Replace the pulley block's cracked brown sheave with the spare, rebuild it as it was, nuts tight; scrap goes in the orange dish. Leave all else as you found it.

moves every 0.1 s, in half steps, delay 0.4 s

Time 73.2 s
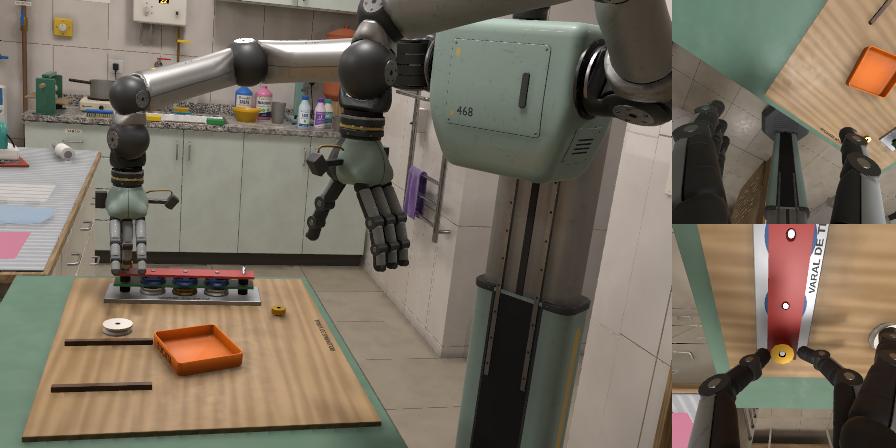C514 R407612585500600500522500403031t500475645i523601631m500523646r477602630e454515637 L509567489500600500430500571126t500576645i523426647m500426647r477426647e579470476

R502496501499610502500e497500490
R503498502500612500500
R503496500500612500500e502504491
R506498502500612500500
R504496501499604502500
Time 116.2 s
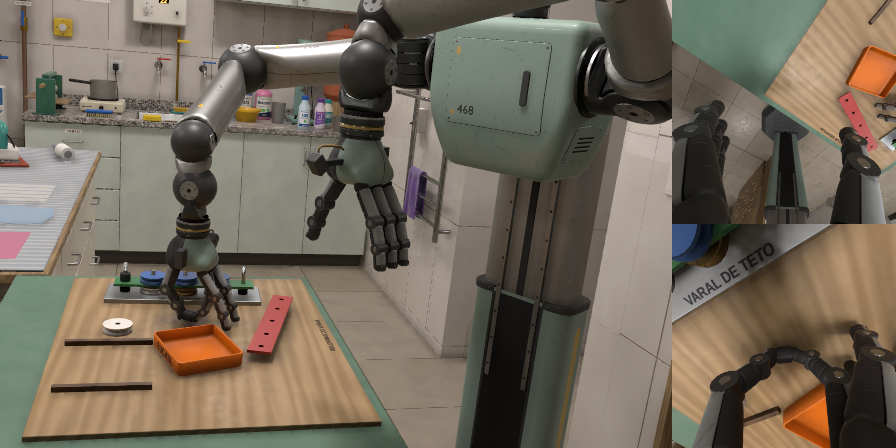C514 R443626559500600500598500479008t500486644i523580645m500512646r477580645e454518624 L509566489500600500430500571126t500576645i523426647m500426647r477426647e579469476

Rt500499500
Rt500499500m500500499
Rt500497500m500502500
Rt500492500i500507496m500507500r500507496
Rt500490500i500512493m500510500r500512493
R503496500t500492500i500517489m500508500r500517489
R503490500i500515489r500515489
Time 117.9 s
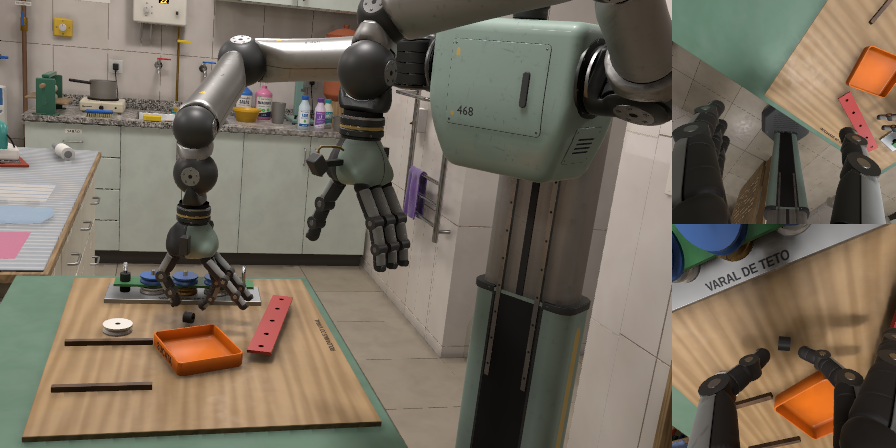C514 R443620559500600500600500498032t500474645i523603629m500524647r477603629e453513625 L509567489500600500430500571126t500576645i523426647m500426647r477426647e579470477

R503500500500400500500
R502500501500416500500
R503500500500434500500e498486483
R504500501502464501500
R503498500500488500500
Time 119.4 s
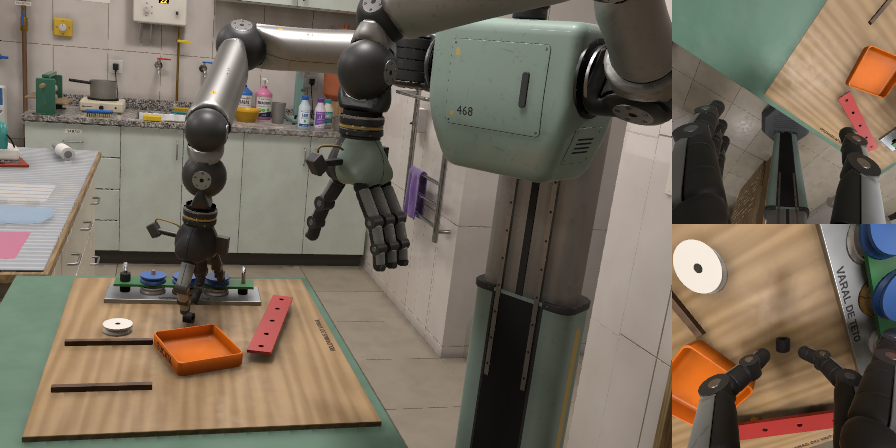C514 R444620559491599505517497599032t500474645i523603629m500524647r477603629e453506617 L509566489500600500430500571126t500576645i523426647m500426647r477426647e579470477

R504498498514500534500
R504500498514500534500
R504500498517498533500e542522409
R506500499517498533500e553520402
R507502498514500531500e560514402
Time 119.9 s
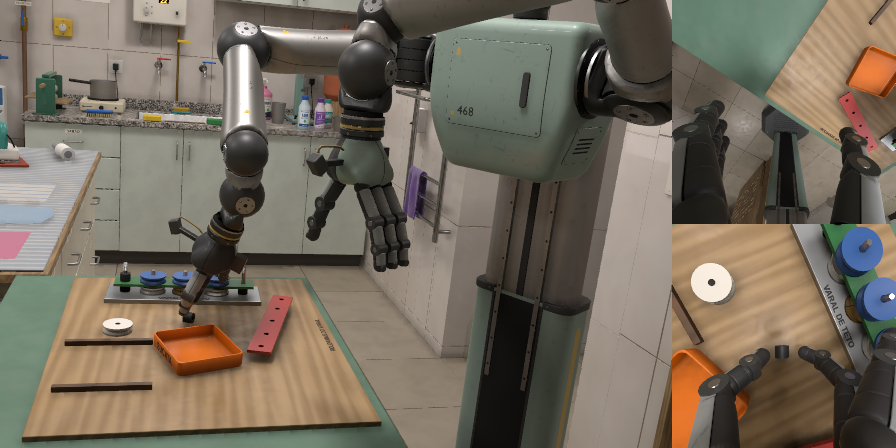C514 R444621559461590518518488598032t500474645i523603629m500524647r477603629e457508600 L509566489500600500430500571126t500576645i523426647m500426647r477426647e579470477

R503508500507500520500
R500512500
R500512503502500501500
hold
hold
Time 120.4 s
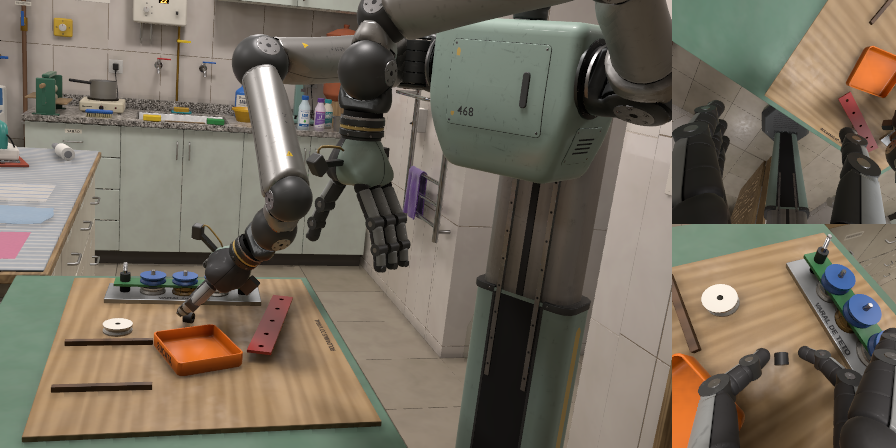C514 R445622558436572529522481596032t500474645i523603629m500524647r477603629e468512577 L509567489500600500430500571126t500576645i523426647m500426647r477426647e579470477

R503498502
hold
R506502502
R509506502
R509508502
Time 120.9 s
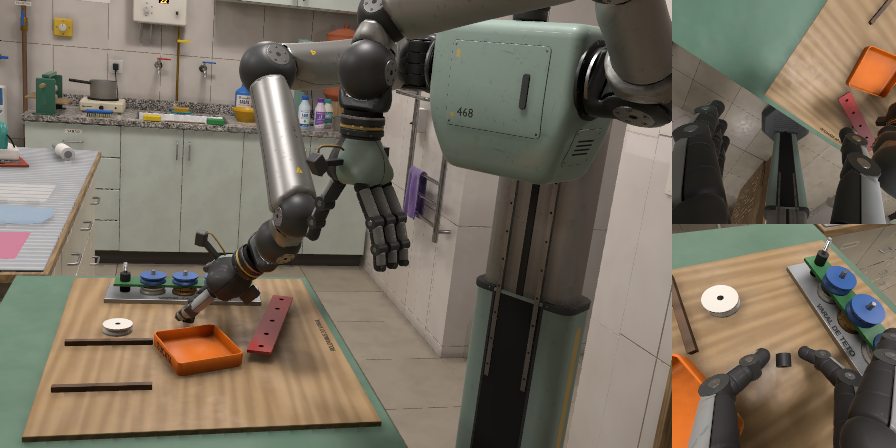C514 R445624558434569530522480595032t500474645i523603629m500524647r477603629e471515573 L509566489500600500430500571126t500576645i523426647m500426647r477426647e579470477

R504506501
R502508501
R502506501
hold
hold
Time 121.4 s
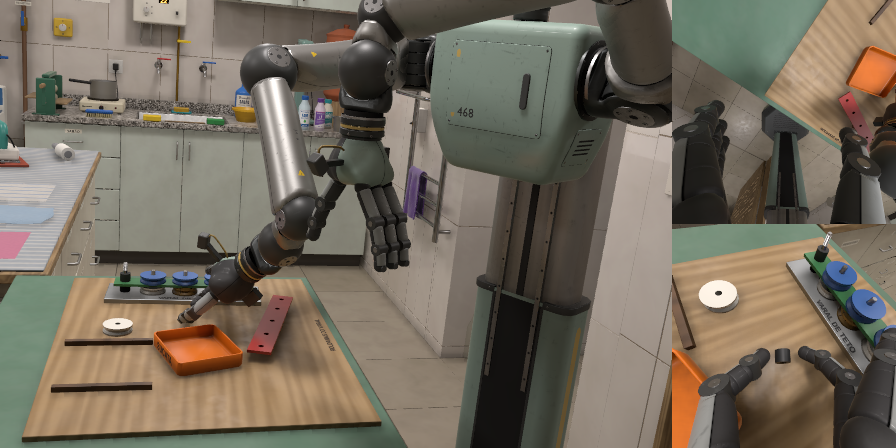C514 R446625558434569530522480595032t500474645i523603629m500524647r477603629e471516573 L509567489500600500430500571126t500576645i523426647m500426647r477426647e579470477

Rt500501500m500498500
R502498501500498500500t500505500m500495500
hold
R502498501500502500500m500495500
Rt500505500m500495500
Rt500505500m500495500
Rm500495500
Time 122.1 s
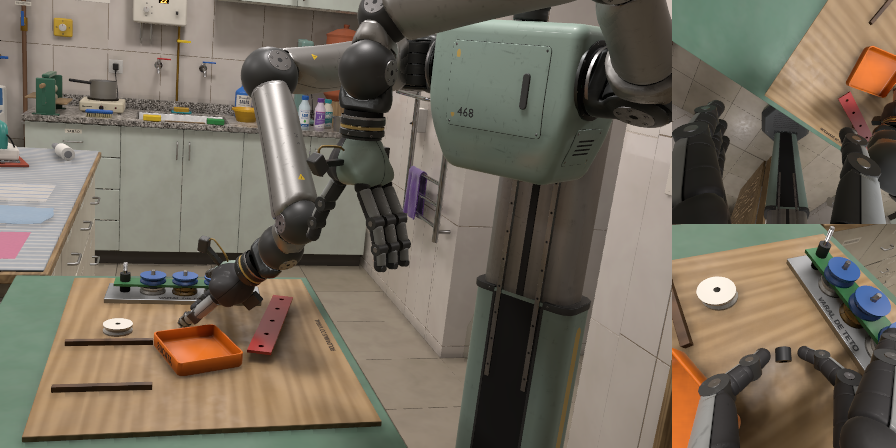C514 R446626558434569529522480596029t500475645i523603629m500523647r477603629e472517573 L509567489500600500430500571126t500576645i523426647m500426647r477426647e579470477

R503496502t500504500m500495500
R503492502t500504500m500495500
R502486501t500501500m500499500
R502476501t500503499i500499501m500495498r500499501e503476492
R502472501500500497500i500496503m500495497r500496503e501468496
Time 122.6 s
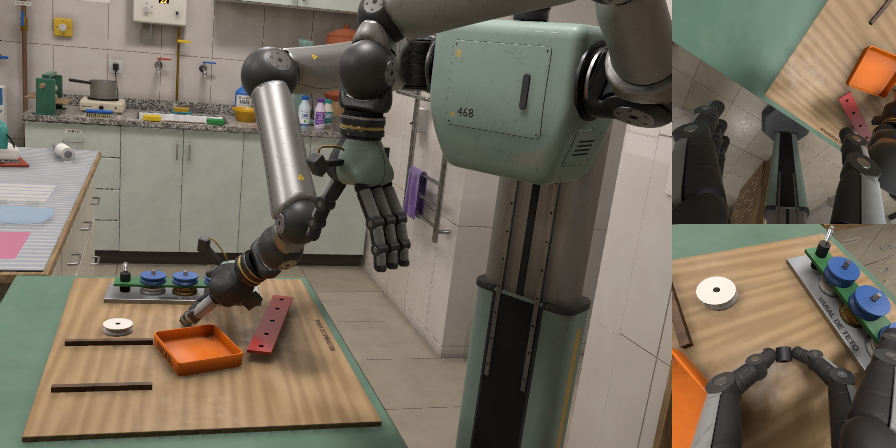C514 R446626558434569530522480595015t500482645i523603629m500516647r477603629e472517573 L509567489500600500430500571126t500576645i523426647m500426647r477426647e579470477

R501480498497500485500t500504499i500494505m500493498r500494505
R500492497493500472500
R498496499493500467500i500494505r500494505
R497496498491500466500t500504499i500494505m500496499r500494505
R499498494491500466500t500500501i500506495m500502502r500506495
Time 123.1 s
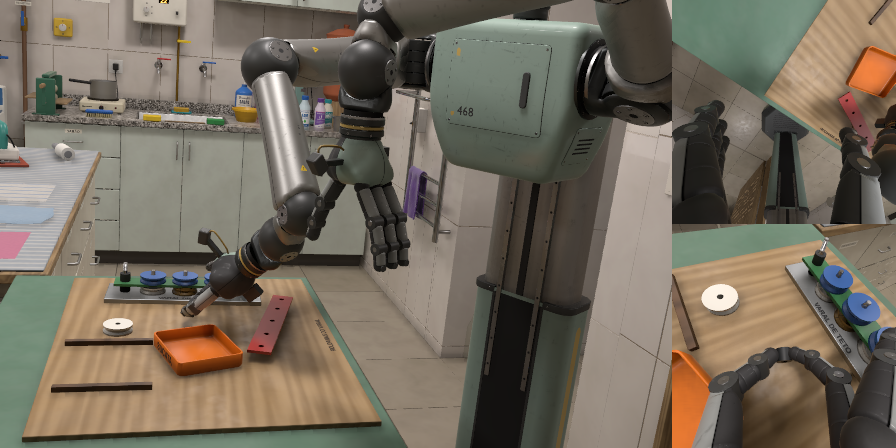C514 R446622558434569530522480595010t500484645i523601630m500512646r477601630e471512572 L509566489500600500430500571126t500576645i523426647m500426647r477426647e579469477

R501498496494500478500t500502501m500499502
Rt500503501m500499502
Rt500504500m500496500
Rt500505500m500497500
R503498502497502500500t500499500m500504500
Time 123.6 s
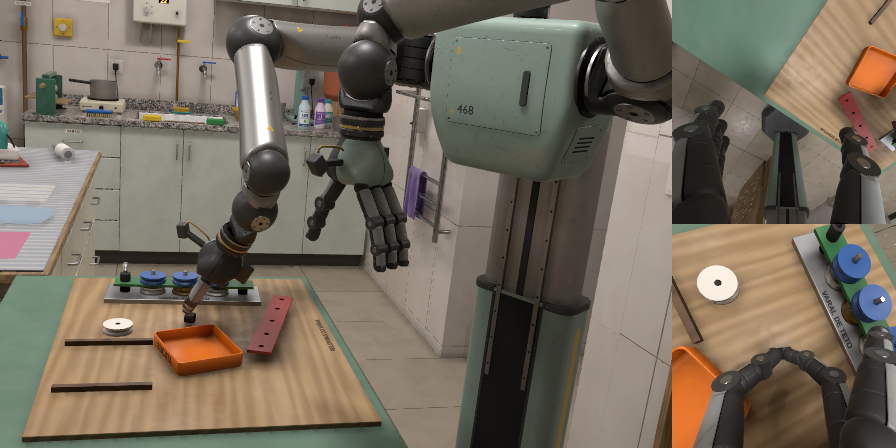C514 R446621557457587525516481597000t500489644i523595636m500506645r477595636e462504587 L509567489500600500430500571126t500576645i523426647m500426647r477426647e579469476

R502498507488508503500t500494500m500507500
R500498510482512504500t500491500m500510499e482510537
R501498511489508501500t500488500m500512500e484516533
R500498510t500488500m500512500e491514518
Rt500490500m500509500
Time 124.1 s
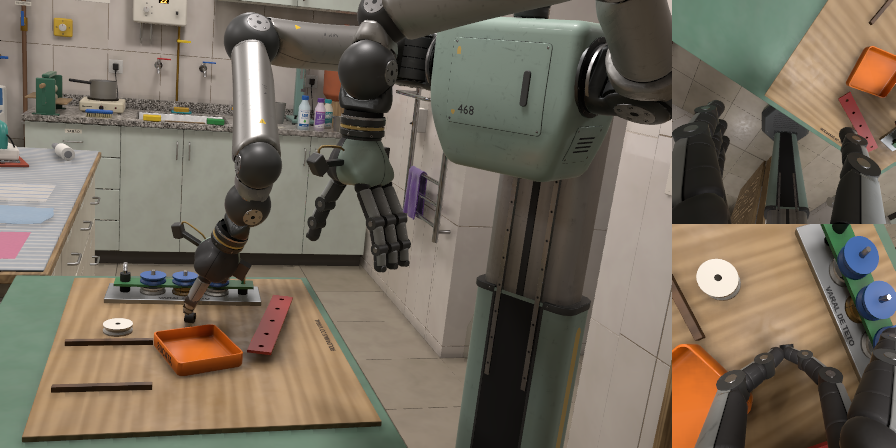C514 R446621556460589523516482597000t500491645i523602630m500507647r477602630e461503589 L509567489500600500430500571126t500576645i523426647m500426647r477426647e579469476

R503498502
hold
R503498502
R500502503
R500506503
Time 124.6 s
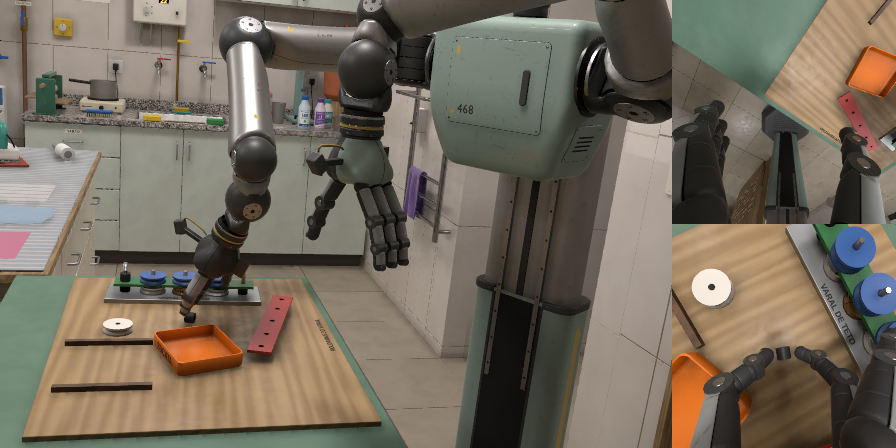C514 R445621558460590518522490597026t500478645i523602630m500521647r477602630e458505596 L509566489500600500430500571126t500576645i523426647m500426647r477426647e579469476

R502508501
R503508500
hold
hold
hold
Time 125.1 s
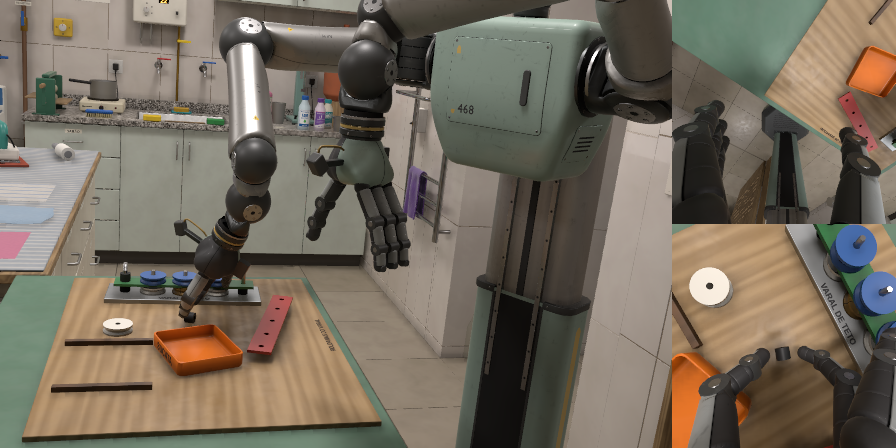C514 R445622559460590519522490597032t500474645i523602630m500524647r477602630e458506596 L509567489500600500430500571126t500576645i523426647m500426647r477426647e579469476

R503498500
R504504501500494500500
R506508502500490500500
R505508504500492500500
R503508502e498516506
R502506501e499518504
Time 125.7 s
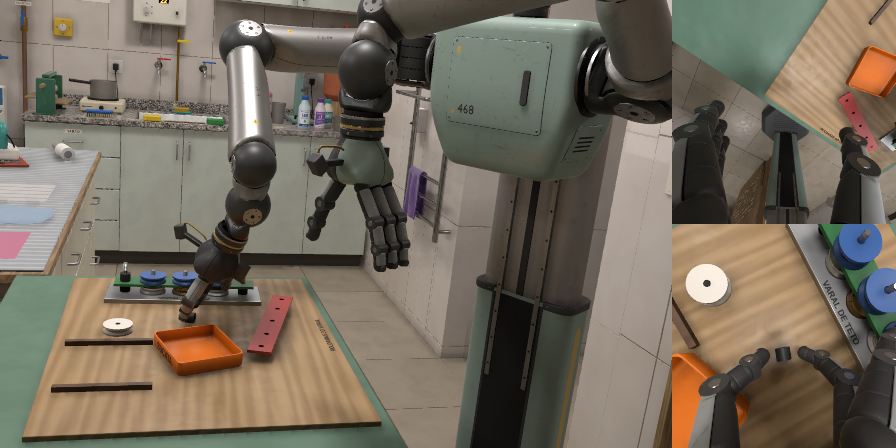C514 R445623559460590519522490597032t500474645i523602630m500524647r477602630e458506596 L509566489500600500430500571126t500576645i523426647m500426647r477426647e579469476

R502504501e498516506
R503502500e499516504
R502498501e503500492
hold
hold
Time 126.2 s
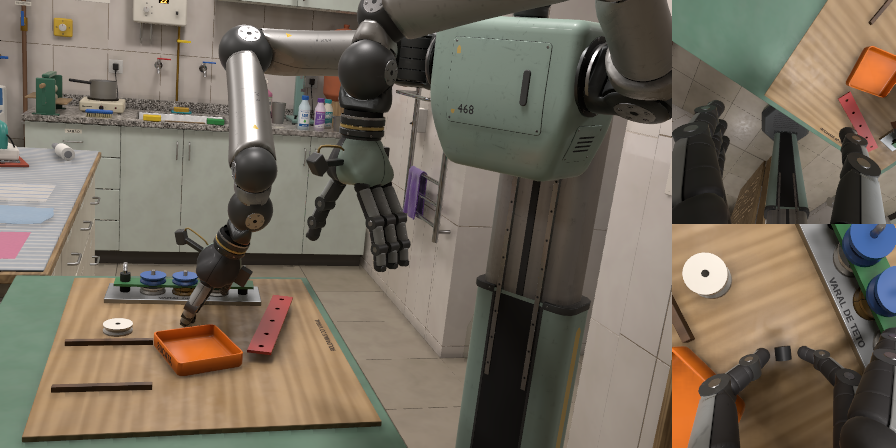C514 R446626559459590516517490598031t500474645i523602630m500524647r477602630e458509597 L509567489500600500430500571126t500576645i523426647m500426647r477426647e579469476

hold
hold
hold
R506498502492500491500e490504533
R508500503485500483500e481512568
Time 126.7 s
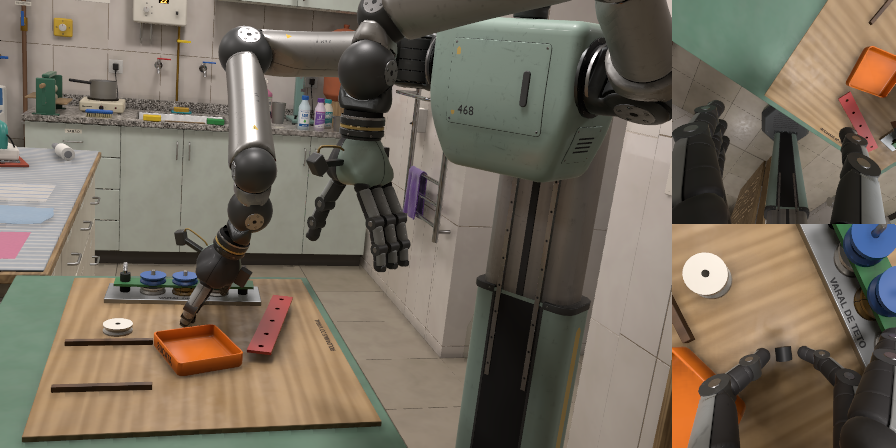C514 R445626559459590516517490598031t500474645i523602630m500524647r477602630e458509597 L509567489500600500430500571126t500576645i523426647m500426647r477426647e579469477

R505500504487500487500
R502502504
hold
hold
R504500498500498500500t500502500m500498500
Rt500505500m500495500
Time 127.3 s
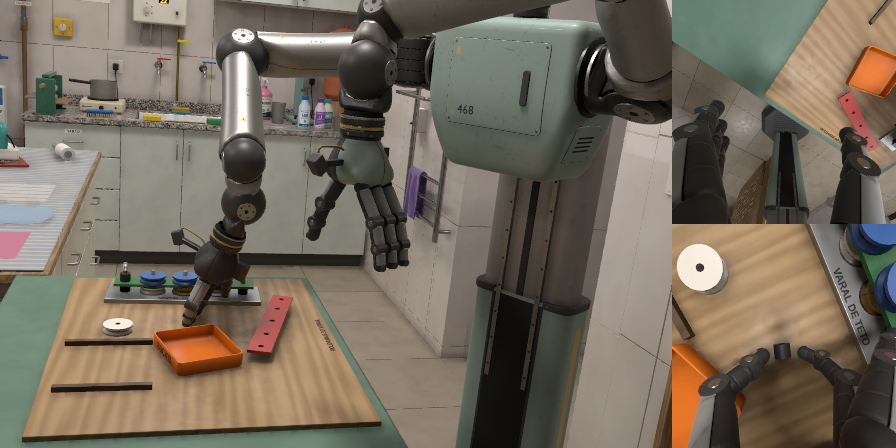C514 R446626559466594509517496599032t500474645i523602630m500524647r477602630e455510607 L509566489500600500430500571126t500576645i523426647m500426647r477426647e579469476

Rt500505500
Rt500505500m500495500
Rt500505500m500495500
Rt500505500m500495500
Rt500506500m500495500
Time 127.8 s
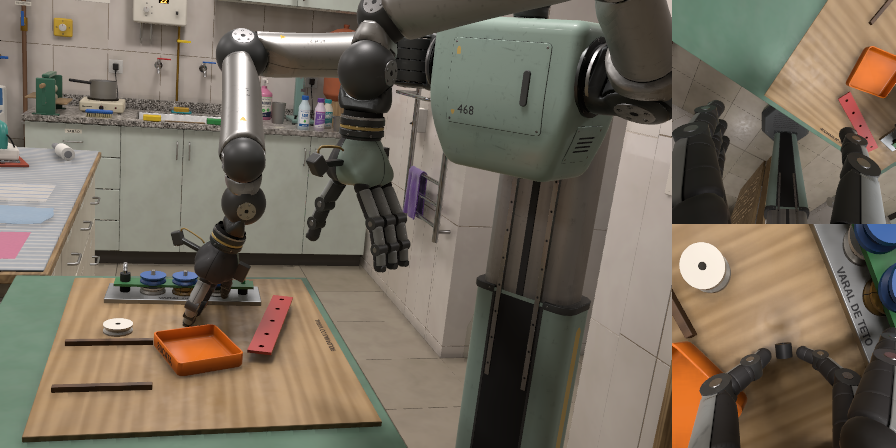C514 R446626558466594508516497599027t500476645i523602630m500521647r477602630e455510608 L509567489500600500430500571126t500576645i523426647m500426647r477426647e578469476

Rt500506500m500495500
R502496504t500504500m500499500
R502492504503502500500t500504498m500494497
R502482501t500506497i500497502m500489495r500497502
R501476498500502497500t500504497i500494505m500491496r500494505
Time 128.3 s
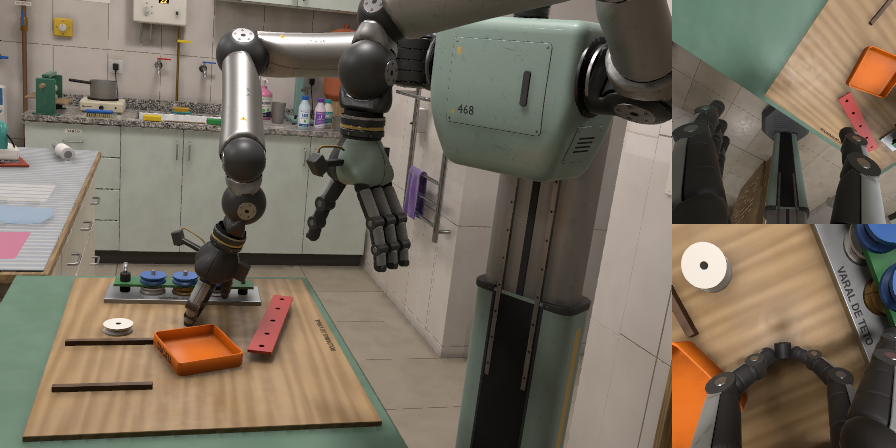C514 R446626558466594508516497599017t500481646i523602630m500515647r477602630e455510608 L509567489500600500430500571126t500576645i523426647m500426647r477426647e579469476

R502482497495506486500t500503499i500494505m500494498r500494505
R501490496491510476500t500503499i500494505r500494505
R496494495490512470500i500494505r500494505
R496496495489512469500i500496503r500496503
R498496493489514469500
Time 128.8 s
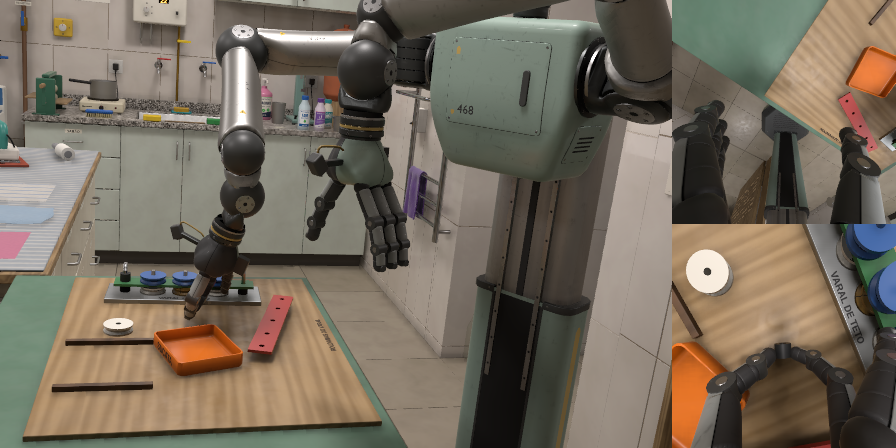C514 R446623559469595509517496598014t500482645i523599633m500514646r477599633e455509608 L509567489500600500430500571126t500576645i523426647m500426647r477426647e579469476

R498496493489514469500i500501499r500501499
R498494493489512469500
R498496496490512467500
R499496494490514467500
R498496496490514470500
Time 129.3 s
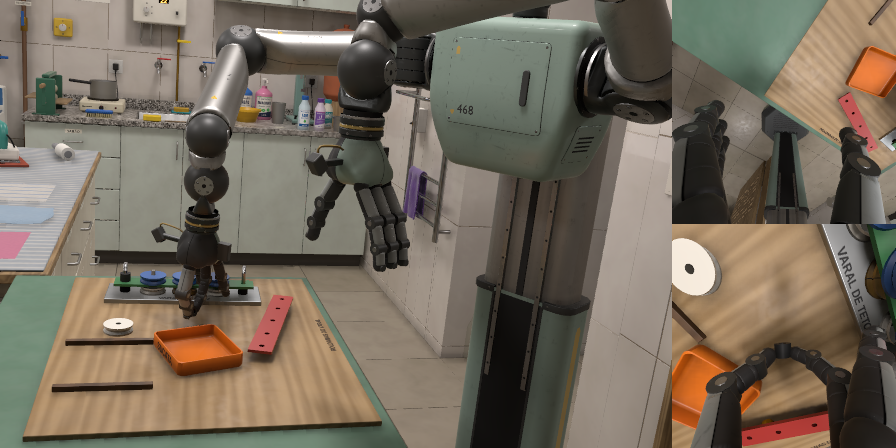C514 R445622557497600502528499596015t500482645i523591639m500514646r477591639e453509617 L509566489500600500430500571126t500576645i523426647m500426647r477426647e579469476

R496496495489514469500
R498496493489512469500
R499498494489512469500
R499496494489514469500
R500496497490514470500
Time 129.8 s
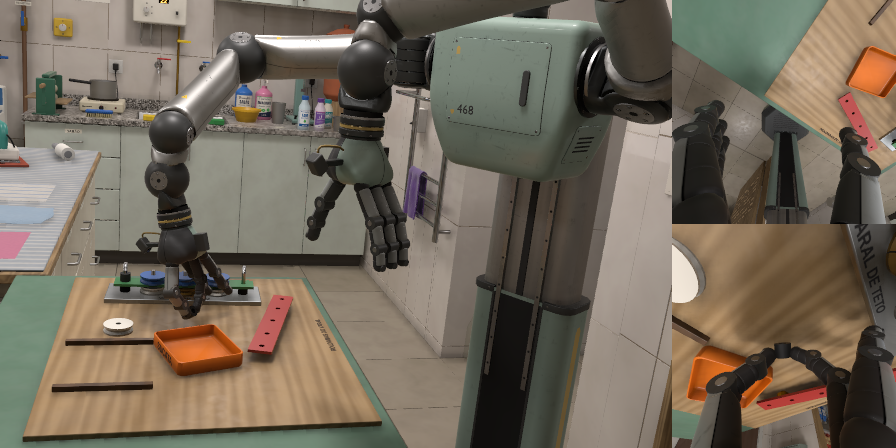C514 R445621555527596491540497592015t500482645i523591639m500514646r477591639e453512621 L509567489500600500430500571126t500576645i523426647m500426647r477426647e579469476

R499496494490512470500
R499498494489512469500
R499500494489512471500
R502506497493508482500
R504512498
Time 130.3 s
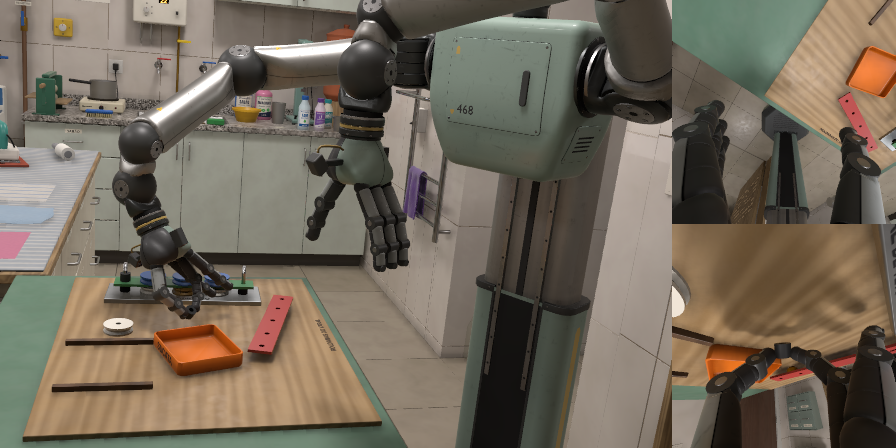C514 R444621553552583478550493587015t500482645i523591639m500514646r477591639e454518617 L509566489500600500430500571126t500576645i523426647m500426647r477426647e579469476

R504508501
hold
R506498502
hold
hold
